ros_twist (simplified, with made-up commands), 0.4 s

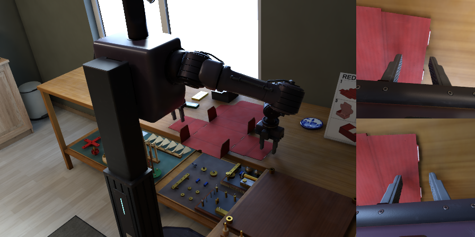R 442 -306 804, 0 8 -100, -1 -100 -8, 48. L 453 220 805, 0 -8 -100, 1 100 -8, 48. Base. Camera -709 -894 1723, 63 60 -49, 64 -76 -12

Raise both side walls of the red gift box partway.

right_twist: {linear: {x: -0.001, y: 0.017, z: -0.027}, angular: {x: 0.00, y: 0.00, z: 0.00}}
right_gripper: {position: 0.048}
left_twist: {linear: {x: 0.003, y: 0.002, z: -0.030}, angular: {x: 0.00, y: 0.00, z: 0.00}}
left_gripper: {position: 0.048}
cmd_vel: {linear: {x: 0.000, y: 0.000}, angular: {z: 0.000}}
